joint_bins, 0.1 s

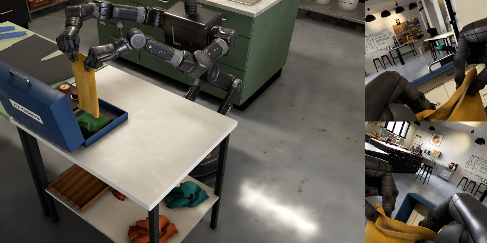R joints 118 26 -89 54 106 -40 9, 751 -91 325, 31 44 -84, 83 30 47, 0, tips 16 38 126, 25 53 126, 8 50 127, -10 43 56, -22 42 51. L joints 100 11 -52 57 58 -54 29, 750 -8 311, 34 -46 -82, -86 20 -47, 0, tips 13 -38 125, 26 -48 125, 5 -51 125, -10 -43 56, -22 -42 51. Torso joints 181. Base. Camera 1582 1031 1044, -65 -45 -61, -59 81 3

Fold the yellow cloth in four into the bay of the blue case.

132 128 127 128 129 126 129 0 128 126 129 128 129 129 128 129 129 128 128 128 128 128 128 132 128 129 129 128 125 129 1 128 128 128 128 128 128 128 128 128 128 128 128 128 128 128 124 128 128 128
